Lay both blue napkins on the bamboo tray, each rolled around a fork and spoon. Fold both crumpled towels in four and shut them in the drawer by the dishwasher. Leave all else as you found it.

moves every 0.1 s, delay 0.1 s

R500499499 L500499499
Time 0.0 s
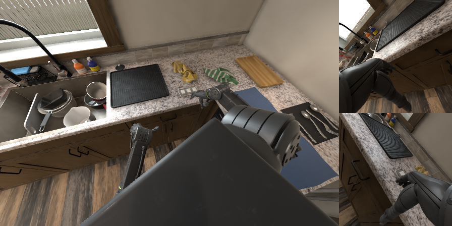C558 R541647362500600500439500579081t513490603i518589604m503590605r489590602l476588586e591600279 L456657313500600500561500421081t513510603i518411604m503410605r489410602l476412586e453624220 E462558

E490498
E466491
E432483
E399474
R500499498 E375469
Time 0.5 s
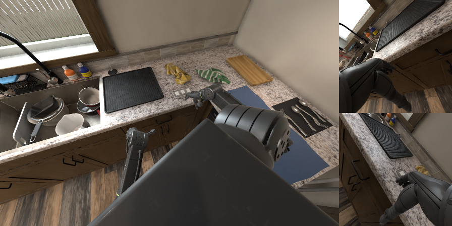C557 R527648365500600500431500572081t513490603i518589604m503590605r489590602l476588586e586600288 L448657307500600499569500428081t513510603i518411604m503410605r489410602l476412586e455624216 E456556

E367466
E376469
E402475
E439485
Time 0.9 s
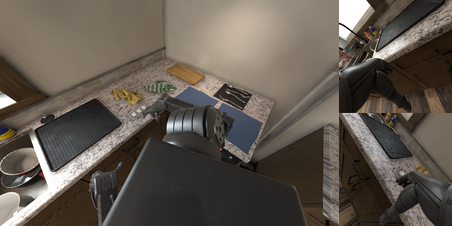C549 R457650361500600500404500528081t513490603i518589604m503590605r489590602l476588586e546603323 L417659271500600500596500471081t513510603i518411604m503410605r489410602l476412586e468627195 E426549

hold
hold
hold
hold
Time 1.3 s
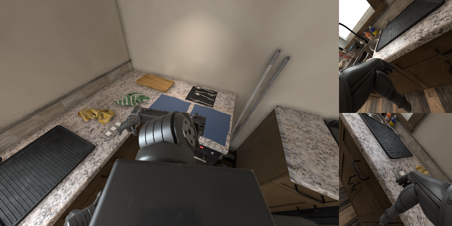C546 R431651349500600500400500508081t513490603i518589604m503590605r489590602l476588586e526604331 L410660253500600500600500492081t513510603i518411604m503410605r489410602l476412586e476628189 E414546

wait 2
R501494499500501502500 L500495491500500503500e498501489
R501488499501502503500 L499489481501500506500e500503480
R502480499501503506500 L498481467501500510500e504504467
R502475498501504507500 L497475458502500512500e508504460
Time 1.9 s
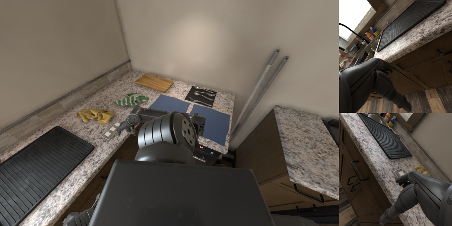C546 R430650348499600500400499508081t513490603i518589604m503590605r489590602l476588586e526604330 L410659251498600500600502492081t513510603i518411604m503410605r489410602l476412586e476628186 E414546

R503473498501504508500 L497472451501500513500
R502473499501504508500 L496471449501500513500
R502475499502505508500 L496472448501500513500e517498458
R501476499502505508500 L495472448501500513500e529498468
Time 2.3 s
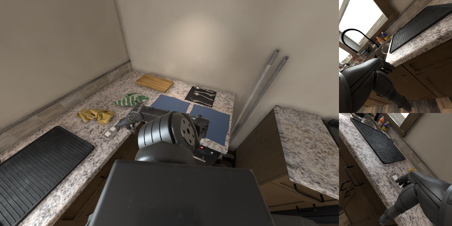C546 R430642349490600501401490513081t513490603i518589604m503590605r489590602l476588586e529604328 L408651237484599502598516492081t513510603i518411604m503410605r489410602l476412586e479629172 E414546

R500477497502505509500 L495473447501499512500e538498477
R499477497502505508500 L495474446500499512500e534496474
R499478496501505508500 L495474446500499511500
R497478495501506508500 L495474446500500511500
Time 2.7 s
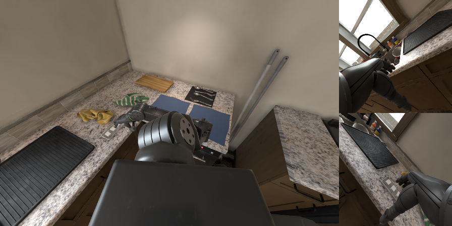C546 R430634349481598504404480518081t513490603i518589604m503590605r489590602l476588586e532606325 L405641220470595503595530493081t513510603i518411604m503410605r489410602l476412586e489629162 E414546

R496479494502506508500 L495475445500500511500
R495480493502506508500 L495475446500500510500
R495482493502505507500 L495476446500499510500
R495483493502505507500 L496476447501499509500e512472451
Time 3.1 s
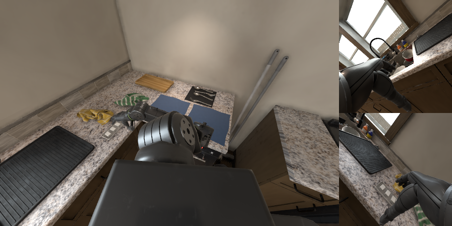C546 R428627347473596507407472524081t513490603i518589604m503590605r489590602l476588586e532608321 L403633202459591504591541493081t513510603i518411604m503410605r489410602l476412586e494624147 E414546

R495485493502505507500 L496478451501500508500
R495487494502505506500 L497481456500500507500
R496490494501504505500 L497485464500500505500
R497493496501503503500 L498489473
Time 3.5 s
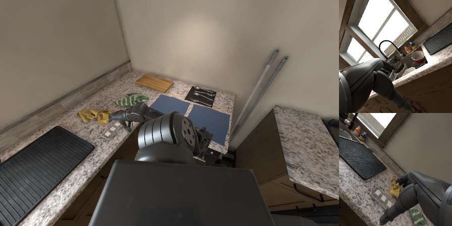C546 R426622345466593511411464529081t513490603i518589604m503590605r489590602l476588586e531612317 L401625186451587504587550494081t513510603i518411604m503410605r489410602l476412586e498614132 E414546

R498496498 L498493485
L499497493
hold
hold
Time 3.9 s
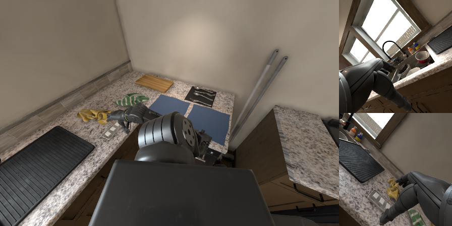C546 R425620345464592513413461531081t513490603i518589604m503590605r489590602l476588586e530614316 L401622179449586505585552494081t513510603i518411604m503410605r489410602l476412586e499609126 E414546

hold
L501500500500500501500 B500499499
B504494492
B510485480
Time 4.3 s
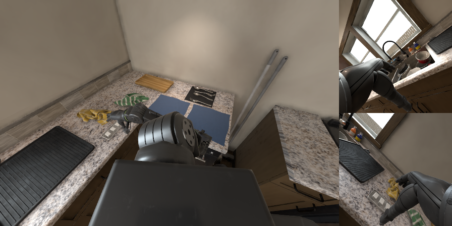C546 R425620345464592513413461531081t513490603i518589604m503590605r489590602l476588586e529614316 L401622179448585504585552494081t513510603i518411604m503410605r489410602l476412586e500609126 E414546

B518474465
B524463451
B530454440
B533448432
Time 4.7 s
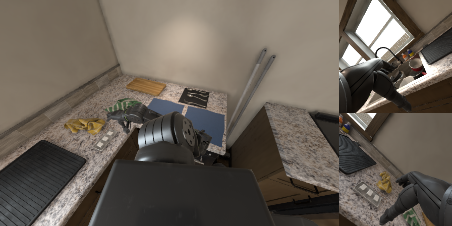C546 R425619346464592513413461530081t513490603i518589604m503590605r489590602l476588586e528614316 L400623180448585505585553494081t513510603i518411604m503410605r489410602l476412586e503610126 E414546

B535444427
R502499500500500501500 B535443426
R503499499 B533445429
B531450435
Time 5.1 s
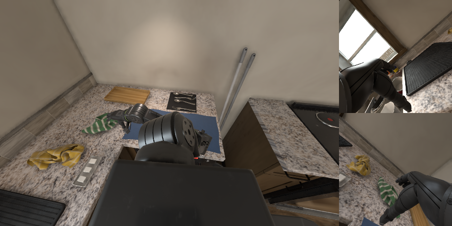C546 R426620345464592513413461531081t513490603i518589604m503590605r489590602l476588586e530614313 L401623179448585504585552494081t513510603i518411604m503410605r489410602l476412586e505610123 E414546

B527458444
B522467456
B514478470
B507489485
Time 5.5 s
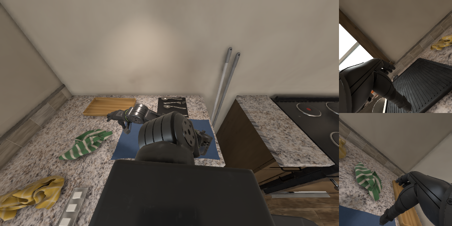C546 R426620344463592513413461531081t513490603i518589604m503590605r489590602l476588586e531613312 L401622178448585504585552493081t513510603i518411604m503410605r489410602l476412586e503609123 E414546

hold
hold
hold
hold
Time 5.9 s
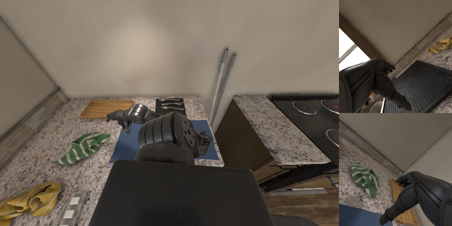C546 R425619344463592513413461530081t513490603i518589604m503590605r489590602l476588586e530614315 L401622179448585504585553494081t513510603i518411604m503410605r489410602l476412586e500609127 E414546

hold
hold
hold
hold
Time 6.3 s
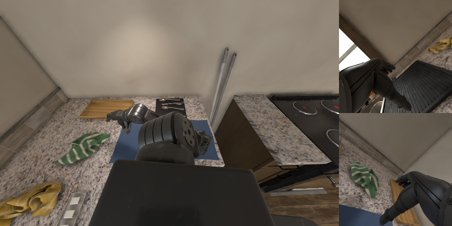C546 R425620344463592513413461531081t513490603i518589604m503590605r489590602l476588586e530614315 L401622179448585504585552494081t513510603i518411604m503410605r489410602l476412586e500610126 E414546

hold
R500503500e500504500 L500504500e500504500
R500511500e500511500 L500511500e500511500
R500521500e500520499 L500521500e501520501
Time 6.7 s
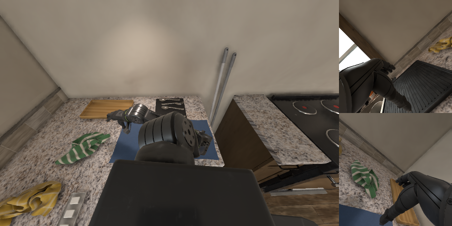C546 R425620345463592513413461531081t513490603i518589604m503590605r489590602l476588586e530613315 L401623179448585504585552494081t513510603i518411604m503410605r489410602l476412586e500609127 E414546

R501529500e501525498 L501528500e502526501
R501532500e501528498 L501532500e502528502
R501530500e501528499 L501530500e502528501
R500524499e499527501 L500524500e499527499
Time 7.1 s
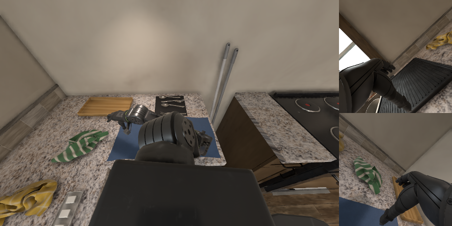C546 R425621345463592513413461531081t513490603i518589604m503590605r489590602l476588586e530613315 L401624179448585504585552494081t513510603i518411604m503410605r489410602l476412586e501609127 E414546

R500515499e499521503 L500515500e497520498
hold
hold
hold
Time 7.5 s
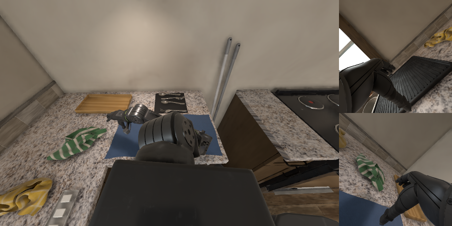C546 R425620344463592513413461531081t513490603i518589604m503590605r489590602l476588586e530614315 L401622179448585504585552494081t513510603i518411604m503410605r489410602l476412586e500610127 E414546

L501500499
hold
hold
R507500507500503499500t500501500i500499500m500499500r500499500l500499500
R514500515500507499500t500502501i500498501m500497500r500497500l500498501
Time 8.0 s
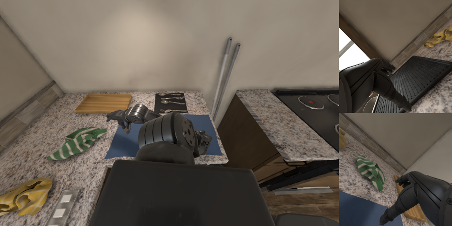C546 R425620344463592513413461531081t513490603i518589604m503590605r489590602l476588586e530614315 L401622179448585504585552494081t513510603i518411604m503410605r489410602l476412586e500610126 E414546

R524500527499513498500t500505502i500497501m500498500
R532499535499517497500t500504501i500496501m500498500r500498500
R538499539498519496500t500505501i500498501r500497500l500498501
R540500540498520496500t500512502i500495501m500497500r500495500l500496502
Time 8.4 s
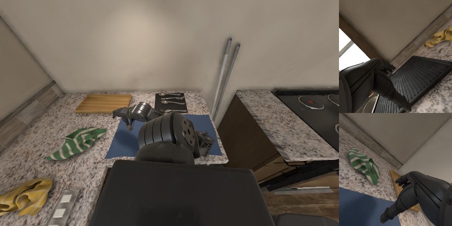C546 R432620352466593516417463541081t513493604i518586605m503587605r490587602l476586587e532613313 L401622179448585504585552494081t513510603i518411604m503410605r489410602l476412586e500610126 E414546

R541500539497520496500t500502500i500497500m500495500l500499501
R541500538497520496500i500496500m500495500r500495500l500498501
R542500536497520496500t500498499i500498499m500495500l501500500
R543500534497520495500t500502499i500497499m500495500r500495500l501496502
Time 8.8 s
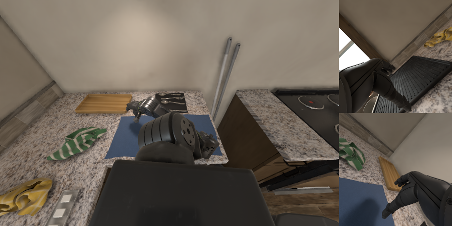C546 R445620365474595520426468560071t513498605i518581606m503583605r490582602l476584588e535612311 L401622179448585504585552494081t513510603i518411604m503410605r489410602l476412586e500610126 E414546

R544500532496520495500t500500499i500497500m500495500l500495502
R544500530496520496500t500501499i500495500m500495500r500495500l500493503
R544501528496520496500t500503500i500495500m500495500r500496500l500498501
R545503527495520496500t500505500i500495500m500495500r500495500l500496501
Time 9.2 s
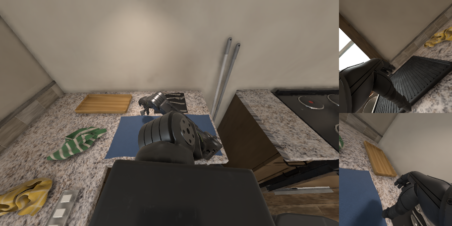C546 R460620376483597520440474576065t513499605i518577605m503577605r490577602l477578590e537612309 L401622179448585504585552494081t513510603i518411604m503410605r489410602l476412586e500610126 E414546

R546506526494520496500i500496500m500495500r500496500l500495501e513489503
R547508525494519496500t500506500i500495500m500495500r500495500e516485505
R547510524494519496500t500504500i500495500m500495500r500496500l500495500e515486504
R547512523493519497500t500506500i500495500m500495500r500495500l500495500e513487504
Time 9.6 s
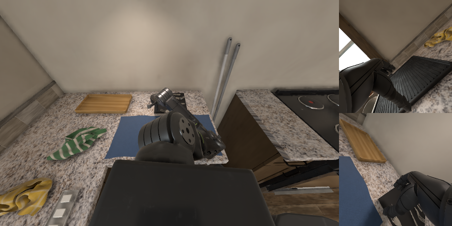C546 R475622385491598516458482589054t513504605i518571605m503571605r490571602l477573592e541609310 L401622179448585504585552494081t513510603i518411604m503410605r489410602l476412586e500610126 E414546

R548514522492519497500i500496500m500495500r500496500l500495500e510489503
R548515520492519498500t500504500i500495500m500495500r500495500l500495500e508491503
R545515518492517498500t500504500
R541514514493516498500t500504500i500496500m500497500r500496500l500497500
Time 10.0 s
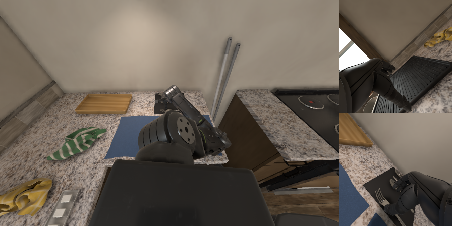C546 R491626392497600508478491597042t513510605i518565605m503565605r490566602l477567592e544605311 L401622179448585504585552494081t513510603i518411604m503410605r489410602l476412586e500610126 E414546

R532512510494512498500t500504500e506491504
R524508507496509498500t500505500e510487504
R514505504497505499500t500508499i500496500m500498500e510487504
Rt500502500i501500500m500499500
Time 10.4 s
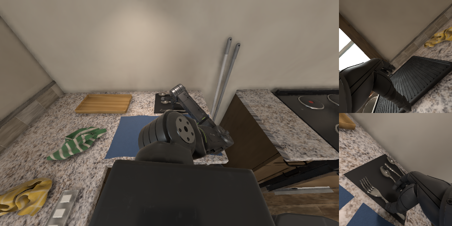C546 R503631396499600501493499600034t513515605i517561605m504562605r490562602l477564592e546603311 L401622179448585504585553494081t513510603i518411604m503410605r489410602l476412586e500610126 E414546

R502500500500501500500i500501500
Rm500501500
Rt500499500
hold
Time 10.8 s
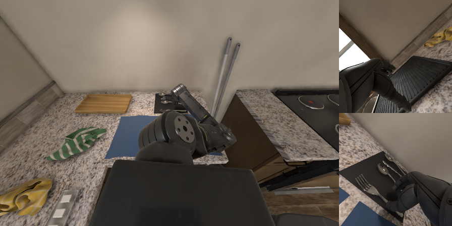C546 R505631397500600500496500600031t513517605i518561605m504561605r490562602l477564592e548601312 L401622179448585504585552494081t513510603i518411604m503410605r489410602l476412586e500610126 E414546

hold
R498504501
R496509503
R494516505
R494521505
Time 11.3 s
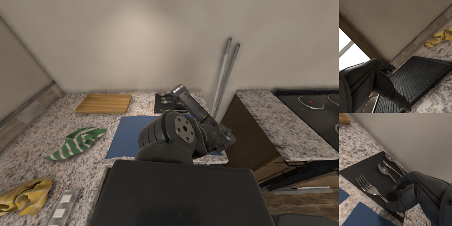C546 R504633397500600500496500600032t513517604i518562605m504562605r490562602l477564592e547601312 L401622179448585504585553494081t513510603i518411604m503410605r489410602l476412586e500610126 E414546

R496523503
R498522501
R499518500
R500514499
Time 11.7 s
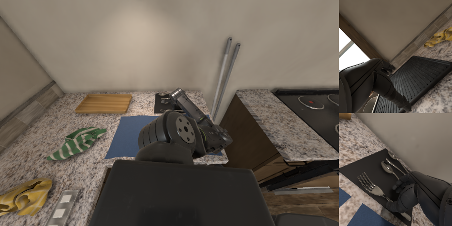C546 R503640398500600500496500600032t513517604i518562605m504562605r490562602l477564592e545604312 L401622179448585504585552494081t513510603i518411604m503410605r489410602l476412586e500610126 E414546

R500508499
hold
hold
hold
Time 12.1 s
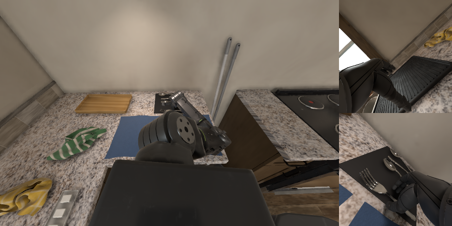C546 R503643398500600500496500600032t513517604i518562605m504562605r490562602l477564592e544605311 L401622179448585504585552494081t513510603i518411604m503410605r489410602l476412586e500610126 E414546

hold
R500501500
R500502500
R500503500
R500503499
R500503499
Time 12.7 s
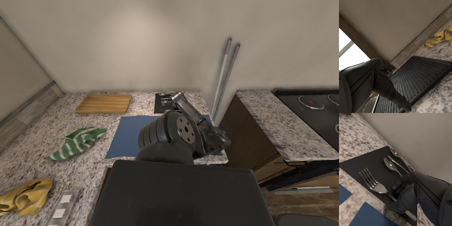C546 R503644399500600500496500600032t513517604i518562605m504562605r490562602l477564592e544605311 L401622179448585504585552494081t513510603i518411604m503410605r489410602l476412586e500610126 E414546

R500503499
R500503499
R500503500
R500503500
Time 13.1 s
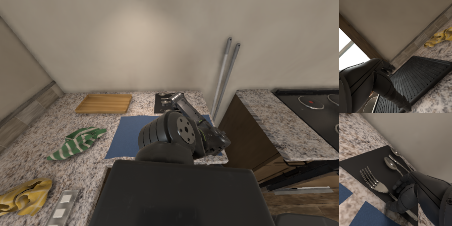C546 R503645398500600500496500600032t513517604i518562605m504562605r490562602l477564592e544606311 L401622179448585504585552494081t513510603i518411604m503410605r489410602l476412586e500610126 E414546

R500503500
R500504499
R500500500
hold
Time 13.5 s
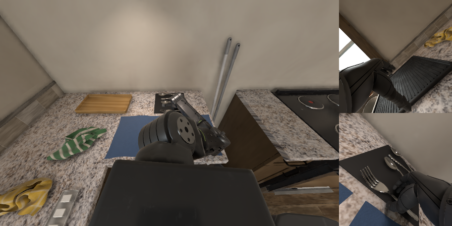C546 R503646399500600501496499600032t513517604i517561605m504562605r490562602l477564592e543606311 L401622179448585504585553494081t513510603i518411604m503410605r489410602l476412586e500610127 E414546

hold
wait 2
R500500499
Rt500503500i500499500r500499500l500498500
Rt501508499i500496500m500498500
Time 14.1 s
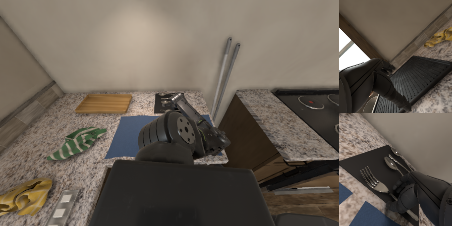C546 R503646399500600500496500600032t513517604i517561605m504562605r490562602l477564592e544606311 L401622179448585504585552494081t513510603i518411604m503410605r489410602l476412586e500610126 E414546

Rt501513497i500493499m500497499r500496500l500496500
Rt501517496i500490498m500495499
Rt501514496i500491498m500495499
R499499499t501510497i500494498m500495499r500497500l500497500
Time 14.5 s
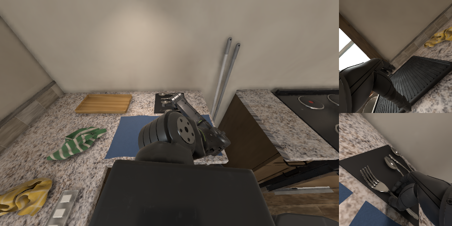C546 R503646399500600500496500600012t514531602i517554604m504558604r490558602l477560592e544606311 L401622179448585504585552494081t513510603i518411604m503410605r489410602l476412586e500610126 E414546

Rt500502500i500497500r500497500l500497500
Rt500503499i500496499m500497500r500494500l500494500
hold
Rt500506498i500495499m500497500r500495500l500495500
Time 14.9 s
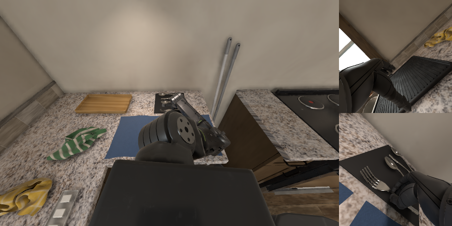C546 R503646398500600500496500600005t514535601i518551604m504554604r490554602l476555592e544606311 L401622179448585504585552494081t513510603i518411604m503410605r489410602l476412586e500610126 E414546

Rt500507498m500497500
Ri500494499l500497500
R500499499t500507498i499493498m500497500r500498499
Rt500507498i499492498m500497499l501498500
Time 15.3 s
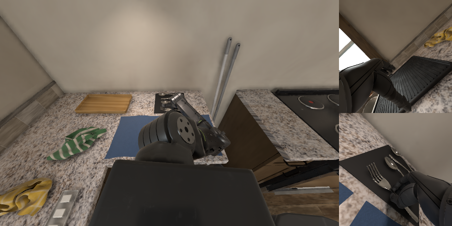C546 R503646398500600500496500600000t514537601i518549604m504551604r490551602l476551592e544606311 L401622179448585504585552494081t513510603i518411604m503410605r489410602l476412586e500610126 E414546

Rm500497499r500498499l501498500
Rt501505498l500497500
Rt499489504i501505502m500499502r500497501l500495500
Rm500499502r500497501l500495500
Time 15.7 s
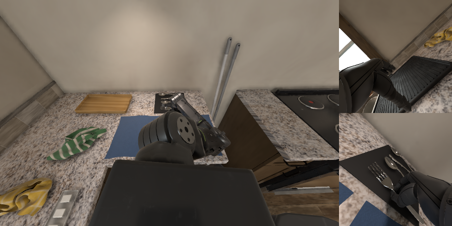C546 R503646398500600500496500600000t513539601i517547604m504548603r490548601l477548592e544606311 L401622179448585504585552494081t513510603i518411604m503410605r489410602l476412586e500610126 E414546

Rm500498501r500496500
Ri500502500m500496500r500495500
Rm500495500
hold
